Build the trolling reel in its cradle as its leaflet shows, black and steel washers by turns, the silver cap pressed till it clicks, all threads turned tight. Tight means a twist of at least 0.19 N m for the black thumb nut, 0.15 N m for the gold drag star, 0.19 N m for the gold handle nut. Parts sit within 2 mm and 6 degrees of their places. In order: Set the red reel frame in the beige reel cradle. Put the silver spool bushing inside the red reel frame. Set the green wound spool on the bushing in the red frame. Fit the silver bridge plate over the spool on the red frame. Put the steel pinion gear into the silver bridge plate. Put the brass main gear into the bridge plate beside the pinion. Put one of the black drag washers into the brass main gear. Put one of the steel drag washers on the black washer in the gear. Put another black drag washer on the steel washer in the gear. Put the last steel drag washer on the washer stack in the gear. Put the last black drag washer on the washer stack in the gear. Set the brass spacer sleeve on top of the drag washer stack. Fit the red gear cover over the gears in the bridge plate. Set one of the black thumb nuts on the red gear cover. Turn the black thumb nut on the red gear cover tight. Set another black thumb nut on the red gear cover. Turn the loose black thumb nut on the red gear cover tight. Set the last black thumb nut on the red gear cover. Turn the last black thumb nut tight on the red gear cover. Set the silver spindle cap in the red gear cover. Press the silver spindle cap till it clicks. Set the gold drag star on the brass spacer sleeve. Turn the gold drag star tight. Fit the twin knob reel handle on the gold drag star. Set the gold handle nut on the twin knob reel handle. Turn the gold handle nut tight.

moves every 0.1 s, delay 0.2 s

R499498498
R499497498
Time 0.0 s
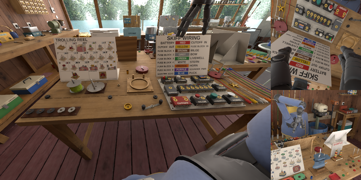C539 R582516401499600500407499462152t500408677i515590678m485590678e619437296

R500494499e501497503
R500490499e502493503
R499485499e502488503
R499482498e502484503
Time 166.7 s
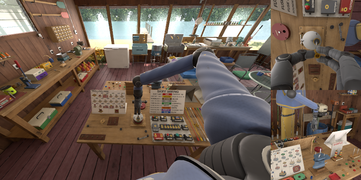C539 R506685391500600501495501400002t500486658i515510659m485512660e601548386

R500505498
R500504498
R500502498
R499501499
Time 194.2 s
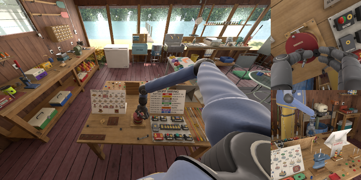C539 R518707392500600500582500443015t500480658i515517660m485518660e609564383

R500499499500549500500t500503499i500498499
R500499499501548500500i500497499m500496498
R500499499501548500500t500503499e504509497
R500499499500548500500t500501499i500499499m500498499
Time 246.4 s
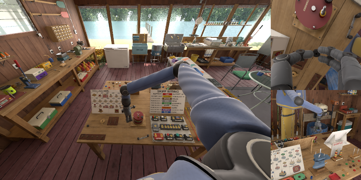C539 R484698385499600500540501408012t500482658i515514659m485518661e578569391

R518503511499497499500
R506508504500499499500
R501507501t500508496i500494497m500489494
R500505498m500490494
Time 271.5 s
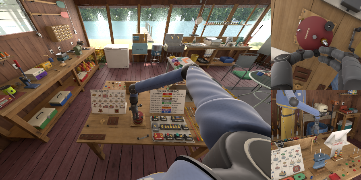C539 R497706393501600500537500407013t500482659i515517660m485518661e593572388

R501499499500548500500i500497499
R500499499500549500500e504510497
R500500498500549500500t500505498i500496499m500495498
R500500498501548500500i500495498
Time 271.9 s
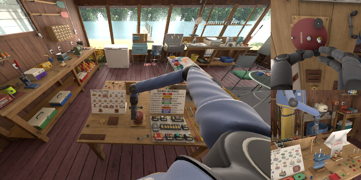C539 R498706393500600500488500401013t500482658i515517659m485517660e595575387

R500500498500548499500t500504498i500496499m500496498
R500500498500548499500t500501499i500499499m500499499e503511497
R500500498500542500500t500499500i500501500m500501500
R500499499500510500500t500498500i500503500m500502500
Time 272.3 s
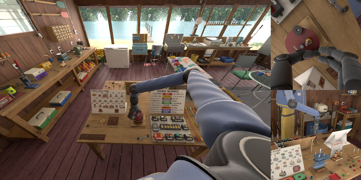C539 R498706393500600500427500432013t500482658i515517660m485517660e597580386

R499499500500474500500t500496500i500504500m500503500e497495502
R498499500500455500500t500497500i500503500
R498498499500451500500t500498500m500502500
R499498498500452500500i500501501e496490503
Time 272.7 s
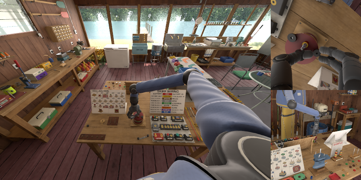C539 R498706393500600500416500446017t500480658i515519659m485519660e597580385

R499498499501452500500
R499499499500452500500
R499498499500452500500t500504500i500496500m500496500e496489503
R499498499500452500500t500505500i500495500m500495500
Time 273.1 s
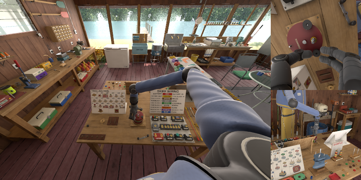C539 R498706393501600500471500404021t500478658i515521660m485521660e595576387

R499498498500458500500i500495500m500495500
R499499498500491500500t500501499i500499499m500499499
R500499498500526500500t500502498i500499498m500498498e504506498
R501499498500545500500t500504498i500497498m500497498
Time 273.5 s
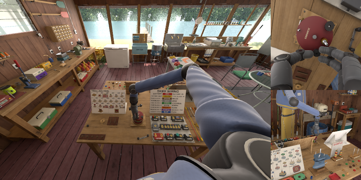C539 R497706393501600500537500407013t500482658i515517660m485517661e593572388

R501499499500548500500
R501499499500549500500m500496498
R500499498500549500500t500505498i500496499e505509497
R500499498501548500500m500495498
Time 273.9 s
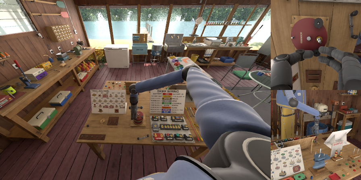C539 R498706393500600500488500401013t500482658i515517659m485517660e595575387

R500499498501548500500t500504498i500497499m500496498
R500499498500548500500t500501499i500499499m500499499
R500499499500542500500t500499500i500501500m500501500
R499499499500509500500t500498500i500503500m500502500e500500500
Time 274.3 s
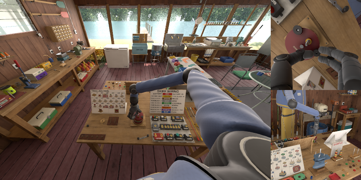C539 R498706393500600500426500432013t500482658i515517660m485517660e597579386

R499499499500474500500t500497500i500504500m500503500
R499498500500455500500t500497500i500502500
R499499499500451500500i500501500m500502500
R499498499500452500500e496490503
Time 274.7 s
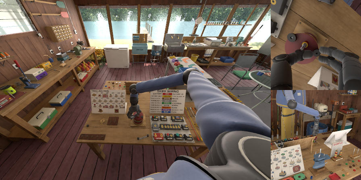C539 R498706393500600500416500446017t500480658i515519659m485519660e597580385

R498498499500452500500i500501500
R498498499500452500500
R499499499500452500500t500505500i500496500m500496500e495490503
R499498498500452500500m500495500
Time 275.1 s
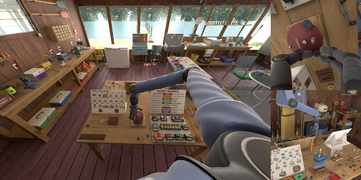C539 R498706393500600500471500404020t500478658i515520659m485521660e595576387

R499498498500455500500m500495500
R499498499500471500500t500500499i500500499m500500499
Rt500501499i500499499m500499499
R500499499t500503499i500497499m500497499
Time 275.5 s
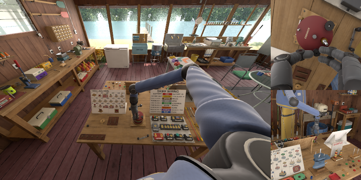C539 R497706393500600500538499407013t500482658i515518660m485517660e593572388

Rt500504499m500497499
R500499499501503500500t500504498i500496499m500496498
R501499499501519500500t500505498i500495498
R501499498500537500500m500495498e506509497
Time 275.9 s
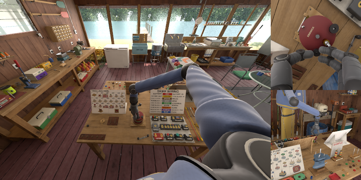C539 R497706393500600499547499412013t500482658i515518660m485517660e593572388

R501499498500547500500t500506497i500495498
R501499498500549500500m500494498e505510497
R501499498500548500500t500507496i500494497m500493497
R501499498500548500500t500508496
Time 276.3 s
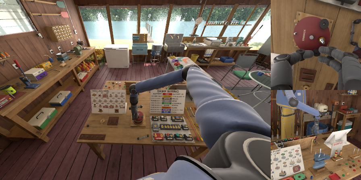C539 R498706393500600500505500400013t500482658i515517660m485517660e594574387

R501499498500548500500i500493497e506511496
R500499498500548500500t500506497i500495498m500494498
R500499498500548500500t500502499i500498499m500498499
R500499498500542500500t500499500i500501500m500501500e502510497
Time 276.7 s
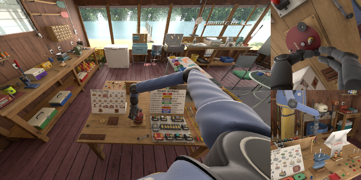C539 R498706393500600500440500420012t500482658i515517660m485517660e597578386

R500500499500510500500t500497500i500502500m500502500
R499499500500474500500t500496500i500504500m500504500
R499499500500455500500m500503500e495492503
R498498499500452500500t500498500
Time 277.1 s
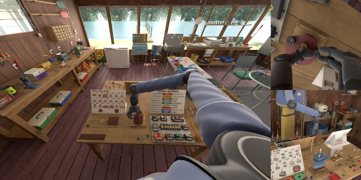C539 R498706393500600500409500458014t500481658i515518660m485518660e598581385

R498498498500452500500
R498498499500452500500e496490503
R499499499500452500500
R499498499501452500500t500505500i500496500m500495499
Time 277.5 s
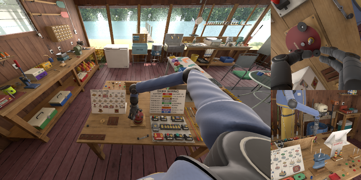C539 R498706393500600500455500411020t500478658i515521660m485521661e596578386

R499498498501452500500i500495500e495490503
R499498498500458500500i500495500m500495500
R499499499500490500500t500501499i500499499m500499499
R500499499500526500500t500502498i500499498e504506498
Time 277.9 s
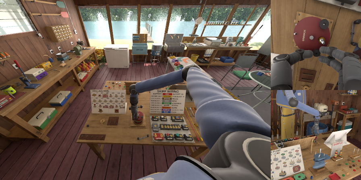C539 R498706393500600500523500403014t500481659i515518660m485518660e594573387

R501499499500545500500t500503498i500497498m500497498
R501499499500549500500t500504499
R501499498500548500500i500496499m500496499e505510497
R500499498500548500500t500505498m500495498
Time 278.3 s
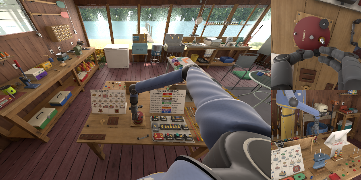C539 R498706393500600500505500400013t500482658i515517660m485517660e594574387

R500499498500548500500
R500499498500548500500t500504498m500496498
R500499498500548500500t500501499i500499499m500499499e502510497
R500499498500542500500t500499500i500501500m500501500
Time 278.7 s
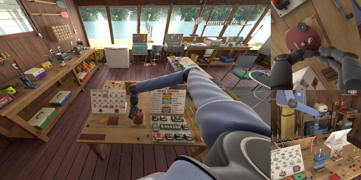C539 R498706393500600500440500420013t500482658i515517660m485517660e597578386

R499499499500510500500t500497500i500502500m500502500
R499499499500474500500t500496500i500504500m500504500
R499498500500455500500i500503500m500503500
R499498499500452500500e495491503
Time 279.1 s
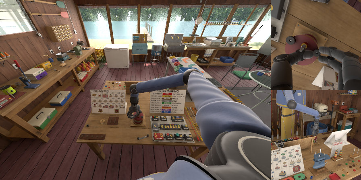C539 R498706393500600500409500458015t500481658i515518660m485518660e598581385

R498499499500452500500
R498498499501452500500e495490503
R499499498500452500500
R499498499500452500500t500505500i500496500m500496500e495490503
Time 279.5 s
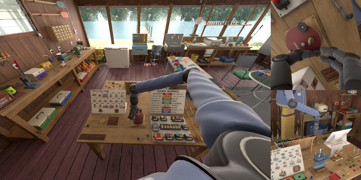C539 R498706393500600499455500411020t500478658i515521660m485521660e596578386

R499499499500452500500i500495500m500495500
R499498499500458500500i500495500m500495500
R499498498500490500500t500501499i500499499m500499499e499496501
R500499498500526500500t500502498i500499498m500498498
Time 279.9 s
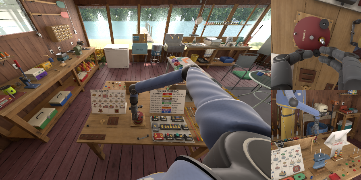C539 R498707393500600500523500403014t500482658i515518660m485518660e593574387

R501499499500545500500t500504498i500498498m500497498
R501499499500549500500i500497499
R500499499501549500500m500496498e504510497
R500499498501548500500t500505498m500495498
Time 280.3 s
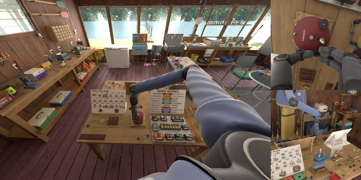C539 R498706393500600499505499400013t500482658i515517659m485518660e594574387

R500499498500548500500i500496499
R500499498500548500500t500504498i500497499m500496498
R500499498500548500500t500501499i500499499m500499499e503510497
R499499498500542500500t500499500i500501500m500501500
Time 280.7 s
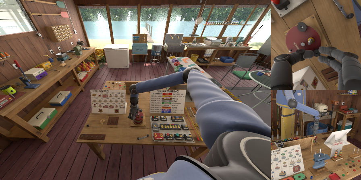C539 R498706393500600500439500420013t500482658i515517660m485518660e597579386

R499499499500510500500t500497500i500502500m500502500
R499499500500474500500t500497500i500504500m500504500
R499498500500455500500t500497500i500503500m500502500e496490503
R499498499500452500500m500501500
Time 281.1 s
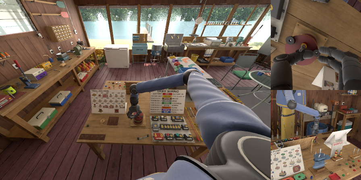C539 R498706393500600500409500458015t500481658i515518660m485519660e597581385

R499498498500452500500
R499499499500452500500
R499499499500452500500e494488504
R498499499500452500500t500504501i500496501m500496500
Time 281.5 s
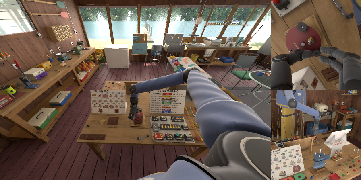C539 R498706393500600500455500411020t500478658i515520660m485521660e596578386

R498498499501452500500t500505501m500495500
R499498498500455500500i500495500m500495500
R500498498500471500500t500502499i500499499m500499499
R500499498500489500500t500501498i500498498
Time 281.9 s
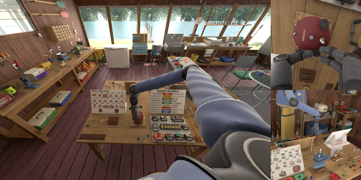C539 R498706393500600500523500403015t500481659i515518661m485518660e593573387

Rt500504497i500496497m500497498
R500498499500500500500i500496498
Rt500505498i500495498m500496498
hold
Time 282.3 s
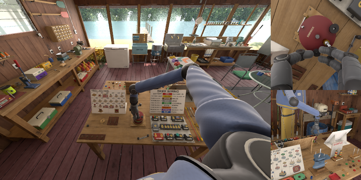C539 R497706393500600500547500412013t500482658i515517660m485517660e593572388

R500498499500504500500t500506498m500495498
R500498499500520500500t500506497i500494497
R501499498500537500500m500494497e503506498
R501499498500546500500t500507497i500493497m500493497
R501499498500548500500t500508496i500493496
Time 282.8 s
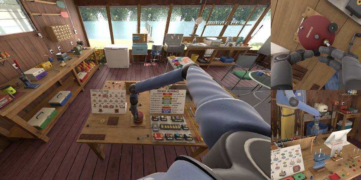C539 R498706393500600500537500407013t500482658i515518661m485517660e594573388

R501499498500548500500i500492496
R501499498500548499500m500492496
R500499498500548499500e503511497
R500499498500549500500t500506497i500494497m500494497
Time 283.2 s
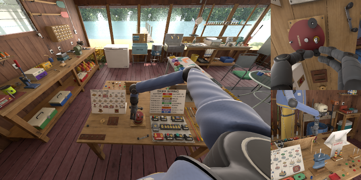C539 R498706393500600500470500404013t500482659i515517661m485517660e596577386

R500499498500548500500t500502499i500498499m500498499e504509497
R500499498500542500500t500499500i500501500m500501500
R499499498500509500500t500498500i500502500m500502500
R499499499500474500500t500496500i500504500m500504500
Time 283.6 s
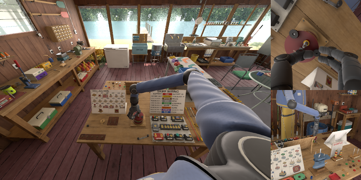C539 R498706393500600500416500446013t500482659i515517661m485517660e597581385

R499499499500455499500i500504500e495489504
R499498500501452500500
R498498499500452500500t500499500i500501500
R499498499500452500500
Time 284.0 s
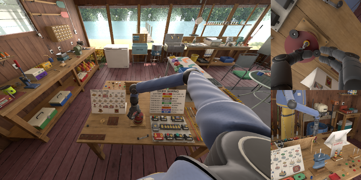C539 R498707393500600500427500432019t500479659i515521661m485520660e596580385

R498498499500451500500e496490503
R499498499500452500500t500505500i500495499m500495499
R499498499500452500500i500494499e496489503
R499499498500458500500m500495500
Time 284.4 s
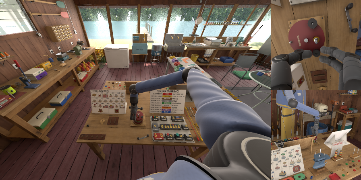C539 R498707393500600500488500401021t500478658i515522661m485521660e595576387

R499499498500490500500t500501499i500498499m500499499
R500499498500526500500t500501499m500499499e504506498
R501499499500545500500t500504498i500497498m500497498
R501499499500549500500
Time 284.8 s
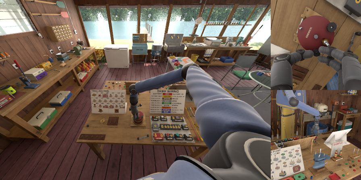C539 R498706393500600500536500407013t500482659i515517660m485517660e593573388

R501499498500549500500t500505498i500496499e506512496
R500499498501548500500i500496498m500496498
R500499498501548499500t500506497i500495498
R500499498500548500500t500504498i500496499m500496499e504509497
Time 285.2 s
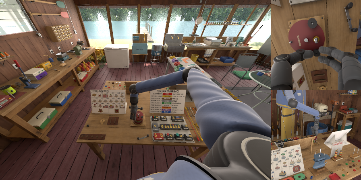C539 R498706393500600499470499405013t500482658i515517660m485517660e596577386

R500499498500548500500t500501499i500499499m500499499
R500499498500542500500t500499500i500501500m500501500
R500499499500510500500t500497500i500502500m500502500
R499499499500474500500t500496500i500504500m500504500
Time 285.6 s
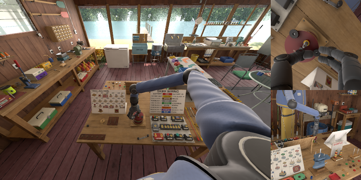C539 R498706393500600500416500446013t500482658i515517660m485517660e597580385

R499499499500455500500t500497500m500503500e496491503
R498498499500451500500
R498498499500452500500
R499498499500452500500e496490503
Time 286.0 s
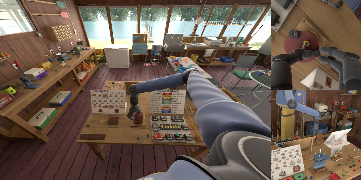C539 R498707393500600500427500432020t500478658i515520660m485520660e597580385

R499499499500452500500
R498498499500452500500t500505500i500496500m500496500
R499498499500452500500i500495500m500495500e496489503
R499498499500458500500
